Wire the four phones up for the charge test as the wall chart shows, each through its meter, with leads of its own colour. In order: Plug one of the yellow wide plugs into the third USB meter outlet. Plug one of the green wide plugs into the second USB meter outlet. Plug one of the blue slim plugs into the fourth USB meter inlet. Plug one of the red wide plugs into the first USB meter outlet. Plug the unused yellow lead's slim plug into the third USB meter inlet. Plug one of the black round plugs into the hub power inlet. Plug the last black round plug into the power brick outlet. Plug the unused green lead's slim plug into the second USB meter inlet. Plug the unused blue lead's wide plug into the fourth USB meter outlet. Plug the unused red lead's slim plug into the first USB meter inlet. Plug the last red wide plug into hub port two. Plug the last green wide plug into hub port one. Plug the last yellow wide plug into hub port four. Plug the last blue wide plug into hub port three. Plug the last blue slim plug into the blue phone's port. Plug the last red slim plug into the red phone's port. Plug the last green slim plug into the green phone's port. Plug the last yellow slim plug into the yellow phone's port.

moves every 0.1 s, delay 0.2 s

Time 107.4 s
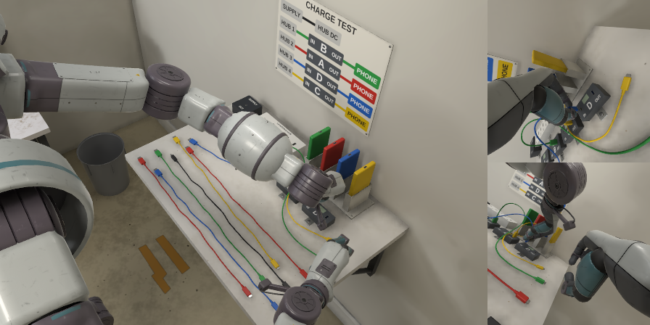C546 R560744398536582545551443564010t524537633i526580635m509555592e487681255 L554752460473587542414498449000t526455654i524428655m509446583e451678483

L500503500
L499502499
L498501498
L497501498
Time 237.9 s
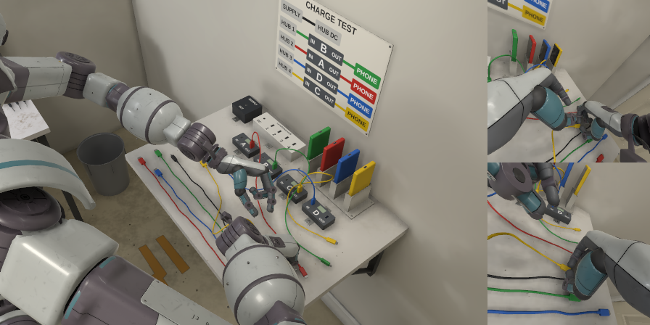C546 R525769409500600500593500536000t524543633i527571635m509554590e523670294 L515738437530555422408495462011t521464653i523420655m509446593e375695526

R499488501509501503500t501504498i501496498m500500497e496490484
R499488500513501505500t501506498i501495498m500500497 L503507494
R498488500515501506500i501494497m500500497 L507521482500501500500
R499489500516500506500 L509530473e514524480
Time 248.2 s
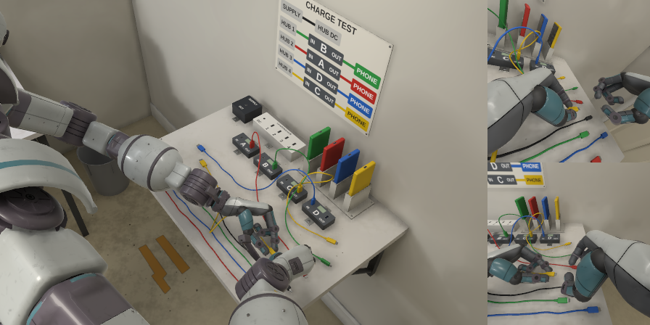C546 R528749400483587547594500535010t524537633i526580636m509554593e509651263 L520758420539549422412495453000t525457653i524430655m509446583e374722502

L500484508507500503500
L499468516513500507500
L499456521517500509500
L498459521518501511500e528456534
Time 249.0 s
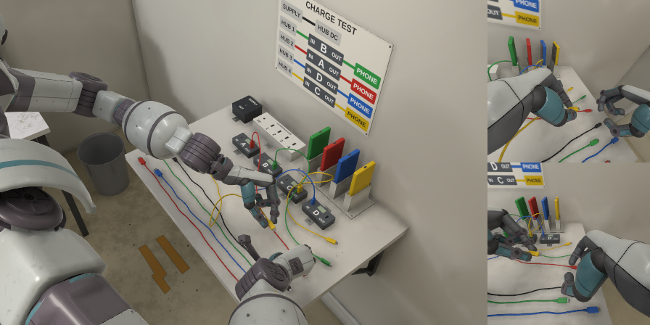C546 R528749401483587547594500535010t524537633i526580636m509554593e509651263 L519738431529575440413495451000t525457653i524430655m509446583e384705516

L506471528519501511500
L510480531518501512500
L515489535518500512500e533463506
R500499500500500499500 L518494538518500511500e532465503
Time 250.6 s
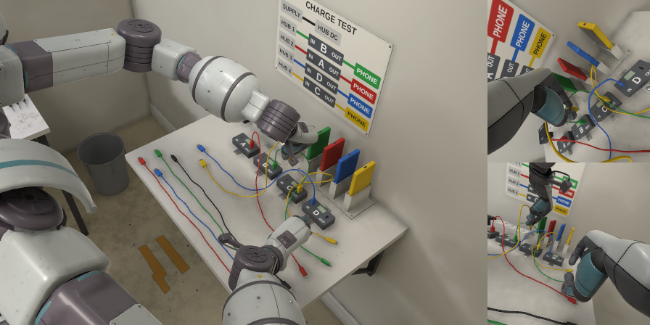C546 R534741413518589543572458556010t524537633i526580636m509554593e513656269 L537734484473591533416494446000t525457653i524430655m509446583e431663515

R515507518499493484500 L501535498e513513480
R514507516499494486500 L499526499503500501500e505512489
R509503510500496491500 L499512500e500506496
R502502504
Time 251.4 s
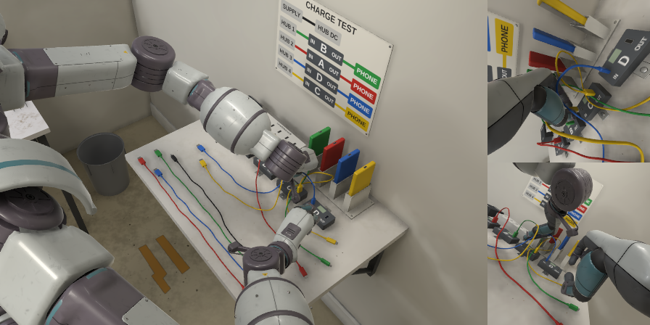C546 R543744422536582545550442564010t524537633i526580636m509554593e516665277 L537751484466582546416496446000t525457653i524430655m509446583e440670503

hold
hold
L501502500499500500500
L502504501498500501500
L501505501
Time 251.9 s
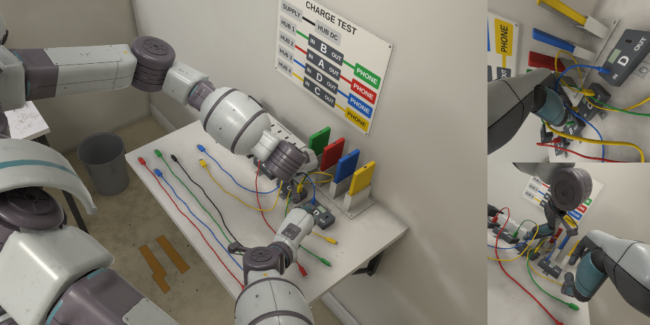C546 R543745422536582545551443564010t524537633i526580636m509554593e516665277 L537751484466582546416496446000t525457653i524430655m509446583e440670503

L501504500
L499503499
L499502499
L498502498
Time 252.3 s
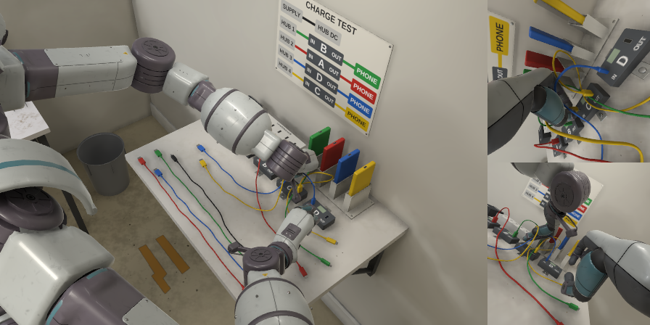C546 R543745422536582545551443564010t524537633i526580636m509554593e516665277 L537753484465582545416494446000t525457653i524430655m509446583e440671503

L497502498
L497502498
L497502499
L498502499500503500500
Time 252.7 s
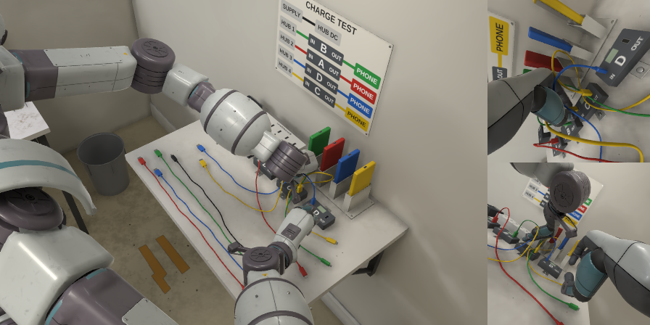C546 R543745422536582545551443564010t524537633i526580636m509554593e516665277 L537753484466582545416494446000t526457654i524430655m509446583e439671503

L499502499500505500500
L500502501
L501503502
L502503503499495500500
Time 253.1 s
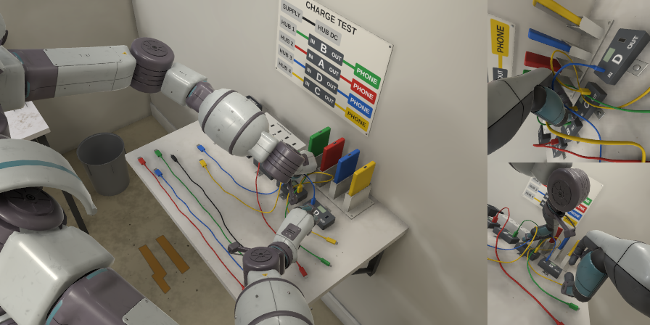C546 R543745422536582545551443564010t524537633i526580636m509554593e516665277 L536753483468582547414495450000t526457654i524430655m509446583e438671504

L502503502499490500500
L501504501500494501500
L500504499500502501500
hold
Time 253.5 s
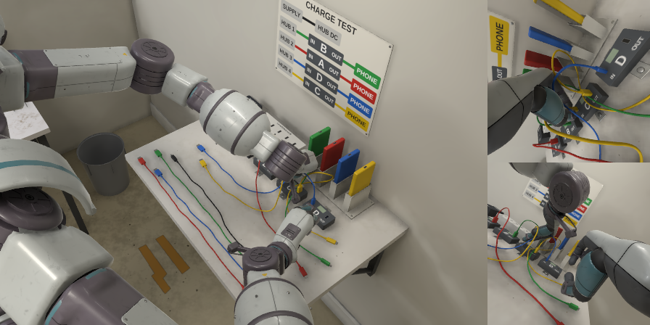C546 R543745422536582545551443564010t524537633i526580636m509554593e516665277 L537754484464583543418494443000t525457653i524430655m509446583e440672502

hold
hold
hold
hold
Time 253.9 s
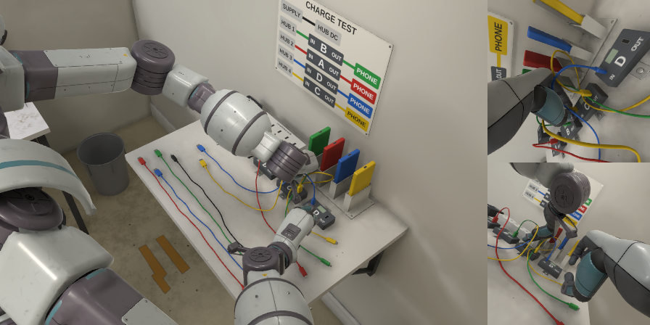C546 R543745422536582545551443564010t524537633i526580636m509554593e516665277 L537754484465583544416494446000t524457653i524430655m509446583e440672502

hold
hold
hold
L499504500500499500500
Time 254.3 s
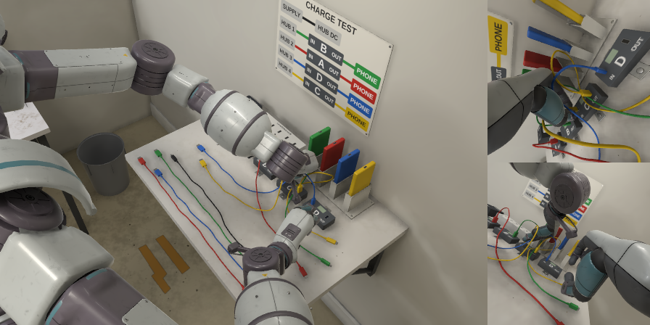C546 R543745422536582545551443564010t524537633i526580636m509554593e516665277 L537754484465583545416494446000t524457653i524430655m509446583e439672502

L499504500500497500500
L499504500500495500500e504501496
L499505500500495500500
L499505499500500500500
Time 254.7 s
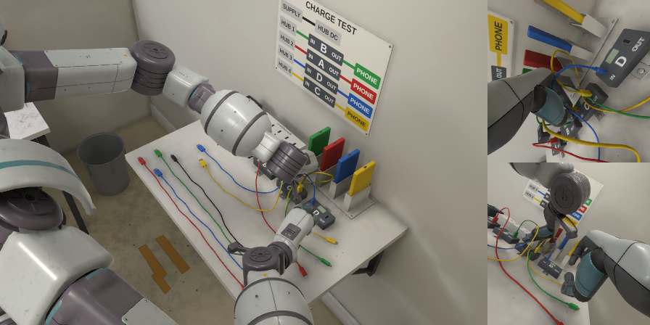C546 R543745422536582545551443564010t524537633i526580636m509554593e516665277 L537754484465583544417494444000t524457653i524430655m509446583e440672502

L498505499500505501500
L498506500500503501500
L498507500500499500500
hold
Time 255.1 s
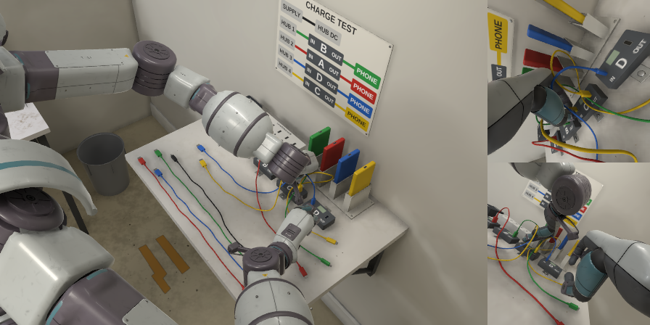C546 R543745422536582545551443564010t524537633i526580636m509554593e516665277 L537754483465583544417494444000t524457653i524430655m509446583e440672502

hold
L499506500500499501500
hold
hold
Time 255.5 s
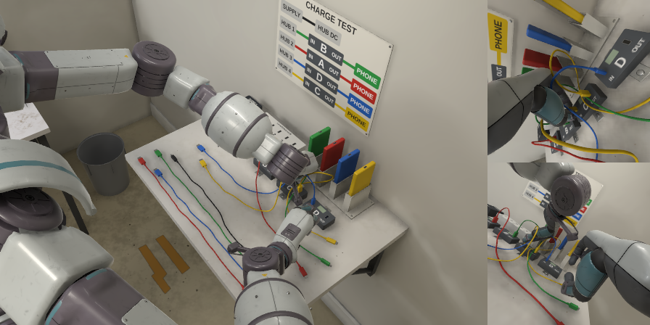C546 R543745422536582545551443564010t524537633i526580636m509554593e516665277 L537754483465583544418495443000t524457653i524430655m509446583e440673501

hold
L499504501t496502500i499496500m500500506
Lt496505500i499492500
L500503501t496505500i499492499
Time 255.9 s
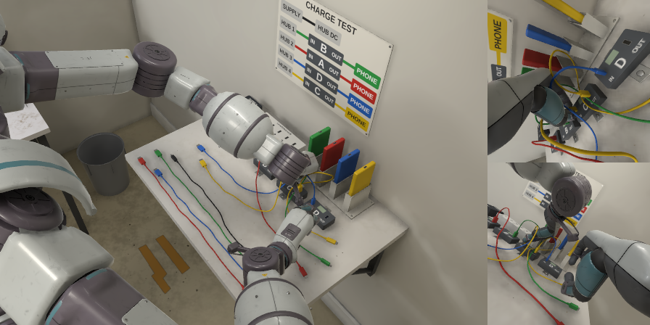C546 R543745422536582545551443564010t524537633i526580636m509554593e516665277 L537754483464582544418495442000t524457653i524429655m509446583e441673501

L500499500m500500503
L500497499t500501500i500499500m500500503
L499498500499500499500t501499500i500501501m500500503
L498496503496499495500m500500502
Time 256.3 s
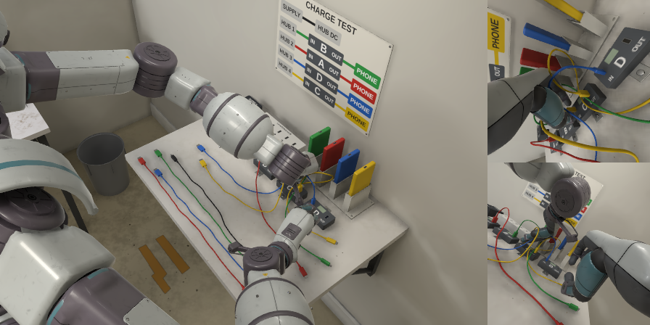C546 R543744422536582545550442564010t524537633i526580636m509554593e516665277 L537755483464582544418494442007t520462653i523421654m509446590e441673501

L495493506492498491500
L493492507490498489500m500500501e475499525
L494492507490498489500
L496494504494498492500
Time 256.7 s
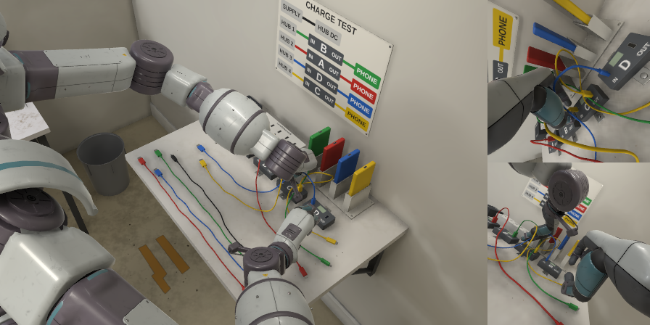C546 R543745422536582545551442564010t524537633i526580636m509554593e516665277 L536753484469587539419497442006t521461653i523422655m509446592e437673505

hold
hold
hold
hold
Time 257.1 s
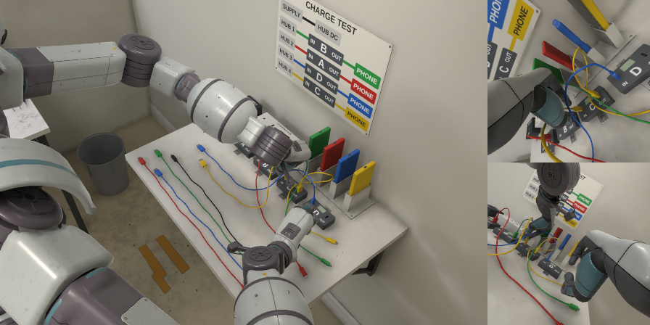C546 R543744422536582545550443564010t524537633i526580636m509554593e516665277 L535751485478593530420501440006t521461653i523422655m509446593e430673512

hold
hold
hold
hold
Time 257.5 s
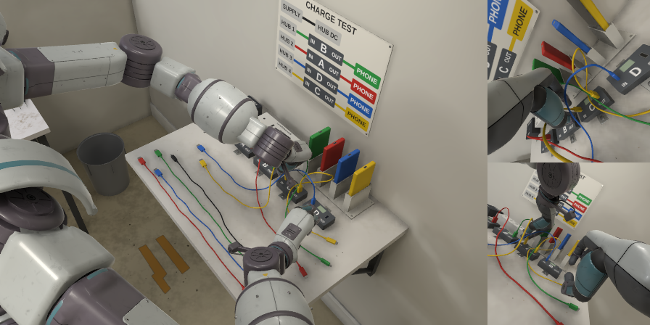C546 R543745422536582545551443564010t524537633i526580636m509554593e516665277 L535751485478593530420501440006t521461653i523422655m509446593e430673511

hold
L500501500
R500500500
hold
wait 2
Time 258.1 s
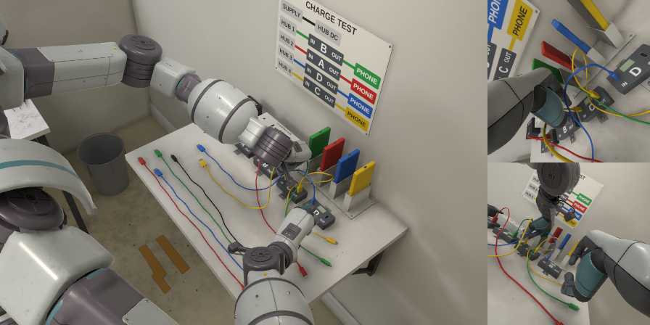C546 R543744422536582545551443564010t524537633i526580636m509554593e516665277 L535751485478593530420501440006t521461653i523422655m509446593e430673511

L500501497
L500501495499500500500
L500500495
hold
L500500500
hold
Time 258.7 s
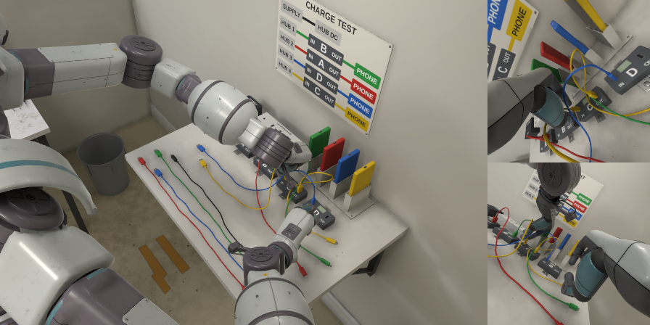C546 R543745422536582545551443564010t524537633i526580636m509554593e516665277 L535751484478593530420500440006t521461653i523422655m509446593e430673511

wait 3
Lt502490498i502508498
hold
Lt502491499i502508498
Lt502492499i502508498
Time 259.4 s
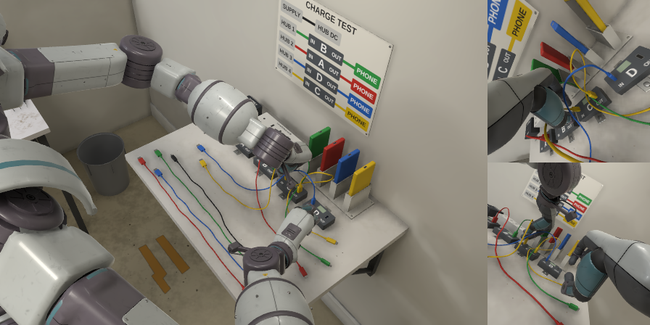C546 R543745422536582545551443564010t524537633i526580636m509554593e516665277 L535751484478593530420500440000t522456653i525427654m509446593e430673511

Lt502491498
Lt503489497
Lt503487496
Lt503488496
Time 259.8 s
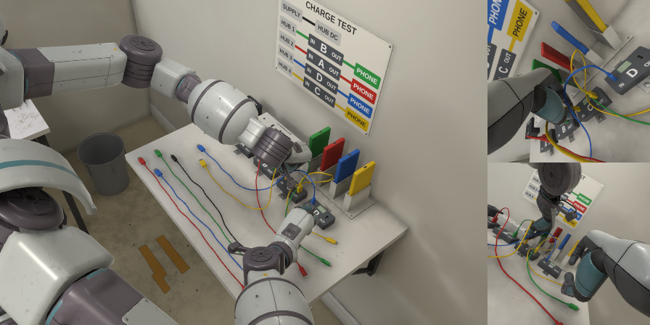C546 R543744422536582545551443564010t524537633i526580636m509554593e516665277 L535751484478593530420500440000t523452653i526430654m509446593e430673511

Lt503489496i501507497
hold
hold
hold
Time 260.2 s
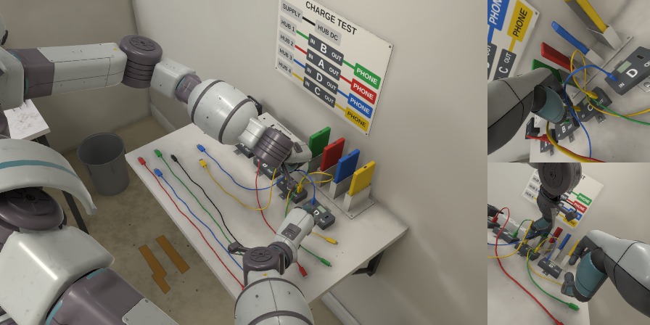C546 R543745422536582545551443564010t524537633i526580636m509554593e516665277 L535751484478593530420500440000t524449652i526428654m509446593e430673511

L500502499
L499503499
L499504498500498501500
L498505498500496501500
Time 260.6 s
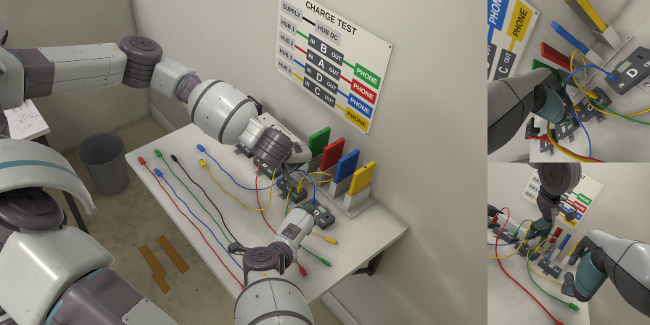C546 R543745422536582545551443564010t524537633i526580636m509554593e516665277 L535751484478593530420500440000t524449652i526428654m509446593e430673511

L499505498500501501500
L498507499500507500500
L498508500500504500500
L498510500499499501500
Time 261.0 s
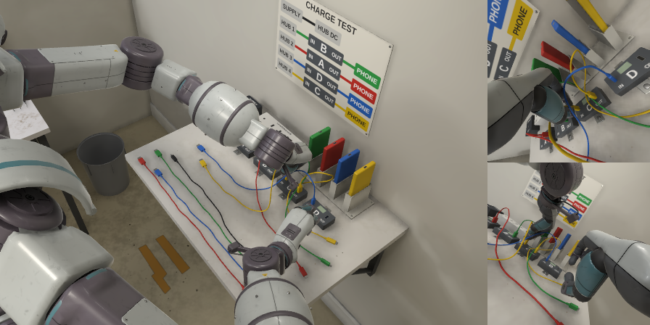C546 R543745422536582545551443564010t524537633i526580636m509554593e516665277 L535751483477593530421500439000t524449652i526427654m509446593e431674510

L498512500499497501500i501507498
L498512500t503491497
hold
Lt504492497
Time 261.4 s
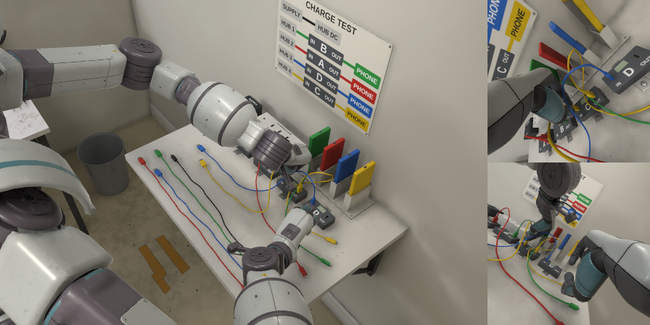C546 R543745422536582545551443564010t524537633i526580636m509554593e516665277 L535752483479593530420501440000t524448652i526427654m509446593e430675510

hold
hold
hold
L499507500t497516502i498496501
L499505500t496523502i497492501e502498500
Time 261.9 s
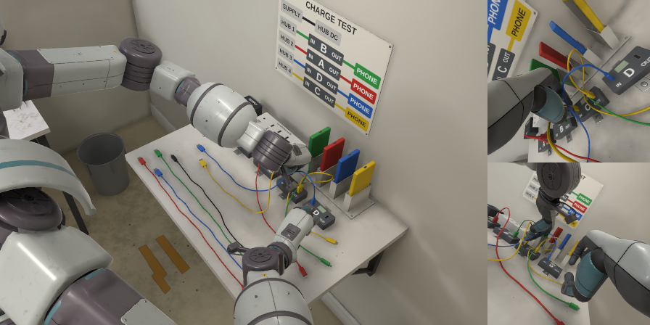C546 R543745422536582545551443564010t524537633i526580636m509554593e516665277 L535752483479593530420501440000t524448651i526426654m509446593e430675510

L499504500t497528501i496487501
Lt499511500i496490499
L500498500t501500500i498496500
Li500501500
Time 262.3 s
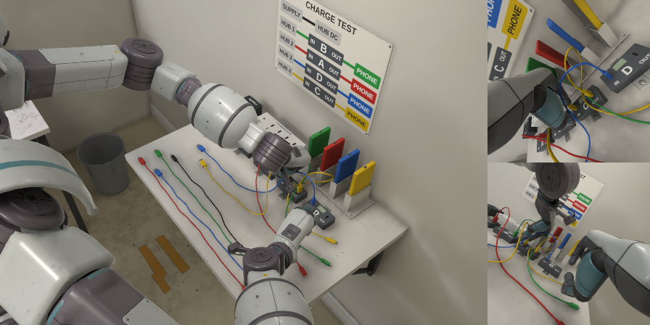C546 R543745422536582545551443564010t524537633i526580636m509554593e516665277 L535754483478593530420500440021t521472653i523416655m509446593e430674510

Li500503500
L500500500
Lt500499500
L500499499i500501500
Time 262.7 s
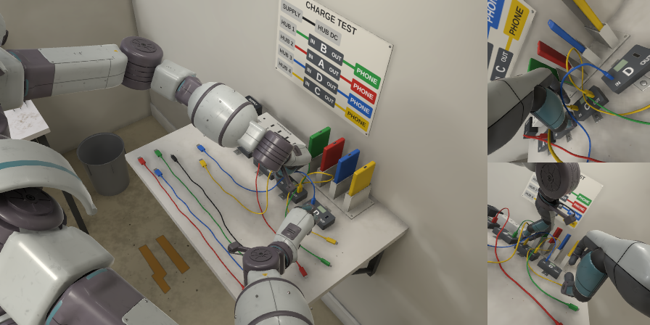C546 R543744422536582545550442564010t524537633i526580636m509554593e516665277 L535753483478593530420500440019t521469653i522414655m509446593e430674510

L502491496
L503483493501500500500
L502479490504500495500
L499482488507500490500
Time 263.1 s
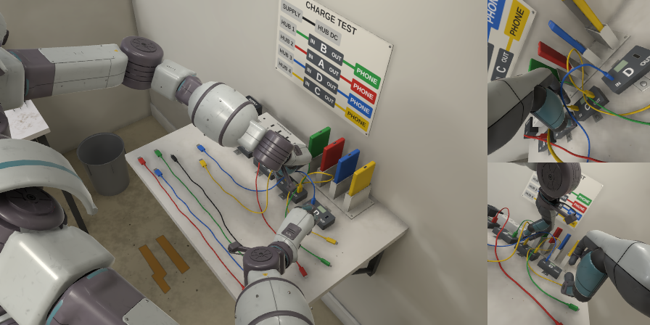C546 R543744422536582545551443564010t524537633i526580636m509554593e516665277 L535752483478593530420500440017t521468653i523415655m509446593e431674510

L496485488510500486500e499498502
L495488490511500486500e500498501
L496493494508500490500
hold
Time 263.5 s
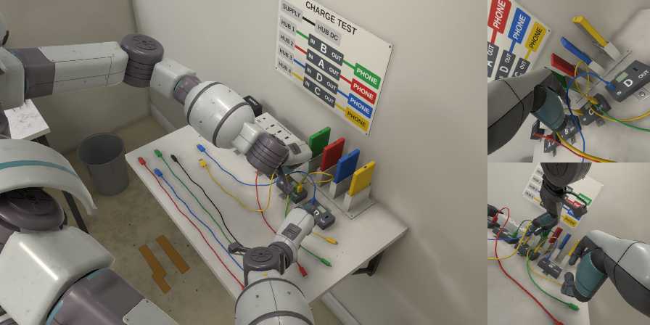C546 R543744422536582545550442564010t524537633i526580636m509554593e516665277 L536743478491591539421518441017t521468653i523416655m509446593e431672511

hold
hold
L500501500
hold
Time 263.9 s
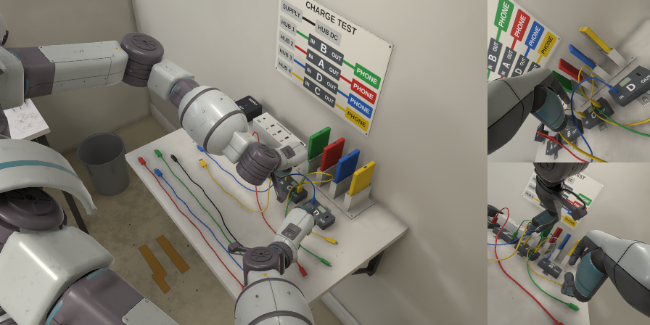C546 R543744422536582545551443564010t524537633i526580636m509554593e516665277 L535742477497590544423526442017t521468653i523416655m509446593e431672511

hold
Li502496500m499501502
Lm499499504
Li502496500m499499504
Li502496500m500499505
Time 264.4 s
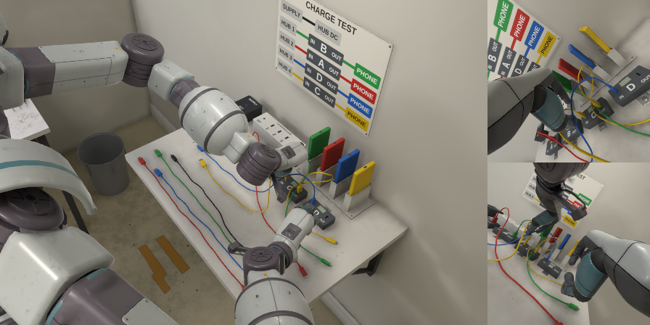C546 R543744422536582545551443564010t524537633i526580636m509554593e516665277 L535742477497590544423526442018t521468653i524414655m508446594e431672511

Li502496500m500498504
Li503496500m500498505
Li503496500m500498505
Li503496500m500498505
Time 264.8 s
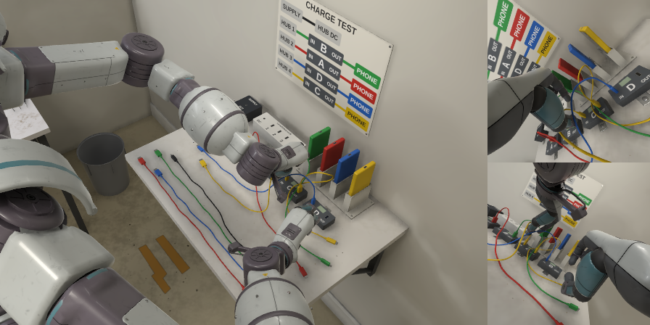C546 R543744422536582545551443564010t524537633i526580636m509554593e516665277 L535742477497590544423526442021t521468653i526408655m508444600e431672511

Li502495500m500498505
Li501496500m499498505
Lm499497504
Lm500497504
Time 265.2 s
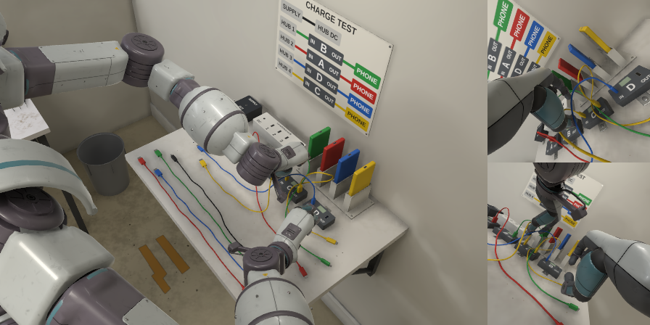C546 R543745422536582545551443564010t524537633i526580636m509554593e516665277 L535742477497590544423526442026t521468653i530402655m507441608e431672511

Lm500497504
Lm500497504
Lm500497504
Lm500497504
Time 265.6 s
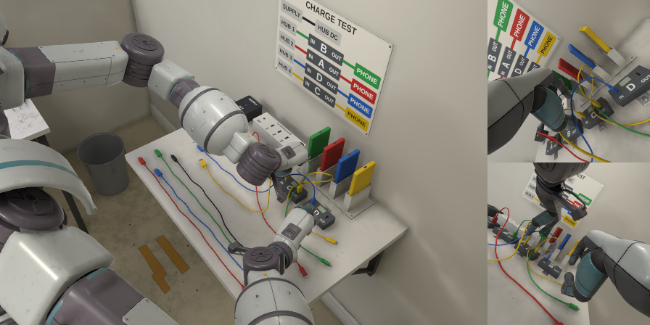C546 R543745422536582545551443564010t524537633i526580636m509554593e516665277 L535742477497590544423526442028t521468653i530401655m507438613e431672511

Lm500496504
Lm500496504
Lm500496504
Lm500496504
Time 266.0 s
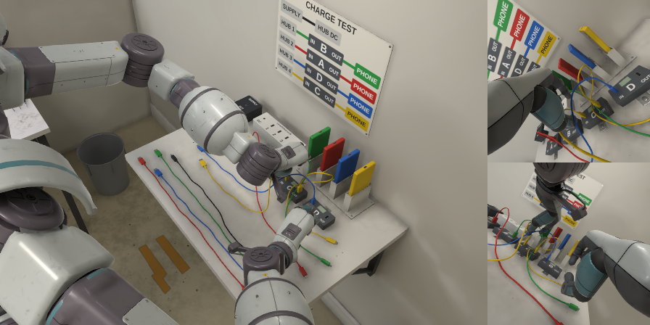C546 R543745422536582545551443564010t524537633i526580636m509554593e516665277 L535742477497590544423526442030t521468653i530401655m507434618e431672511

Lm500496504
Lm500496504
Lm500495504
Lm500495504
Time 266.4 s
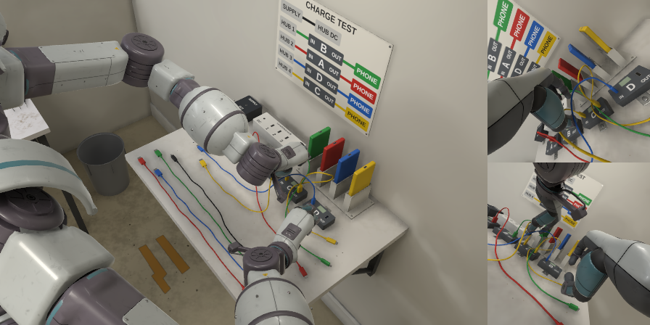C546 R543745422536582545551443564010t524537633i526580636m509554593e516665277 L535742477497590544423526442033t521468653i530401655m507429623e431672511

Lm500495504
Lm500496503
Lm500497503
hold
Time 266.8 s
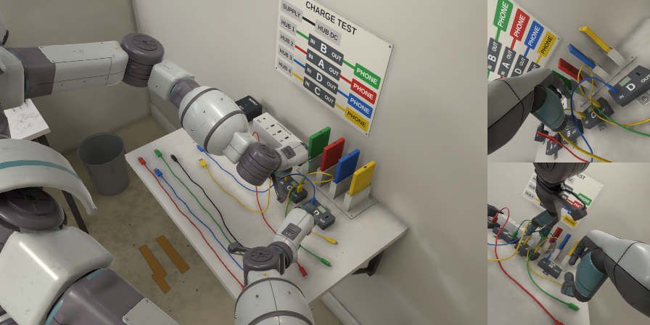C546 R543745422536582545551443564010t524537633i526580636m509554593e516665277 L535742477497590544423526442036t521468653i530401655m507422629e431672511

Lm499499502
Lm499499502
L500499499m500499502
L500492496m500499502
L501484492m500499502
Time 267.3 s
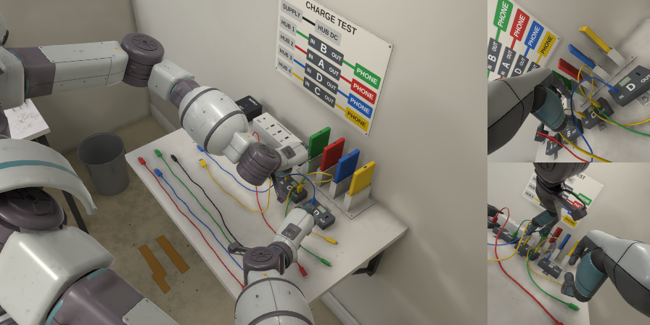C546 R543745422536582545551443564010t524537633i526580636m509554593e516665277 L535742477497590544423526442037t522468653i530401655m506420632e431672511

L502471486m500499502
L501464481m500499502e510484498
L496463481497500500500m500499502e506484502
L490471484493501500500m500499502e496490507
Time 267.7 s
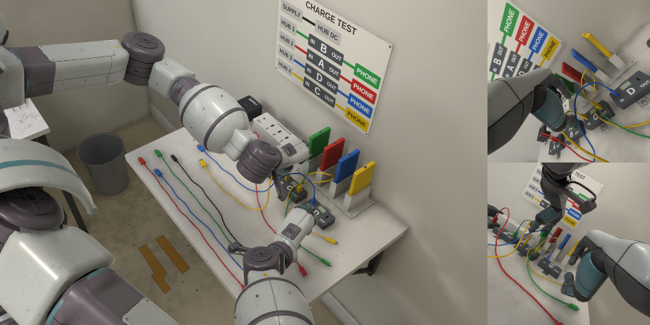C546 R543745422536582545551443564010t524537633i526580636m509554593e516665277 L535736474497590544423526442038t522468653i530401655m506419634e432670511

L484484490487501500500m500499502e483500515
L480492496483501500500m500499502
L477500499481502500500m500499502
L477501500481502500500m500498502
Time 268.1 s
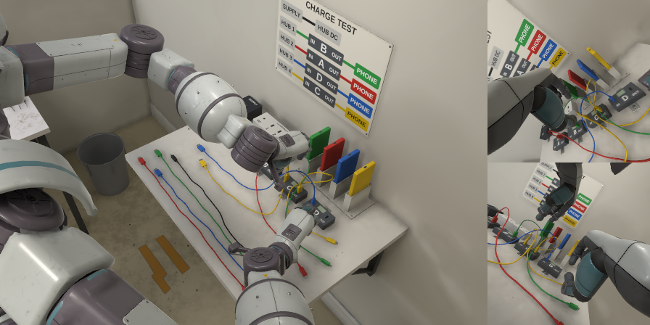C546 R543744421536582545551442564010t524537633i526580636m509554593e516665277 L532724467498593536422521441038t522468653i530401655m506417637e431666513

L477501499481502499500m500498502
L478502499482501499500m500498502
L485502499488501500500m500499502
Lm500499502
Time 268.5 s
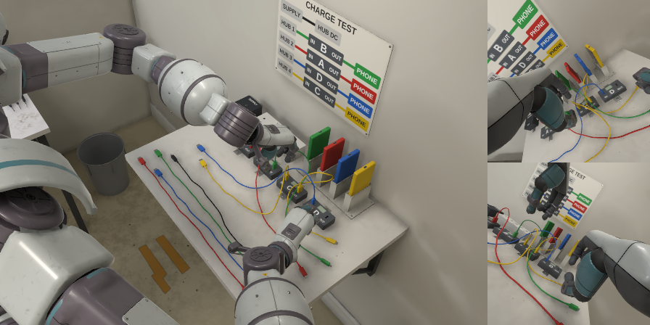C546 R543744422536582545551443564010t524537633i526580636m509554593e516665277 L523724465499599510420506440039t521468653i530401655m506415640e417670522

Lm500499502
Lm500499502
L501500500m500499502
Lm500498502
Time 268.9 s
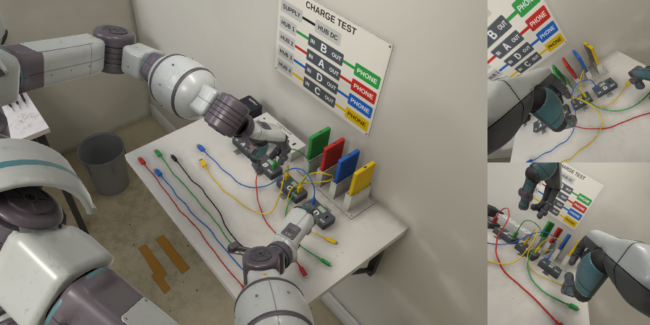C546 R543744422536582545550443564010t524537633i526580636m509554593e516665277 L519724464500600500420500440040t521468653i530401655m506413643e411672525

Lm500498502
Lm500498502
Lt500511500i493503500m500521484
Lt500515500i493500500m502535449
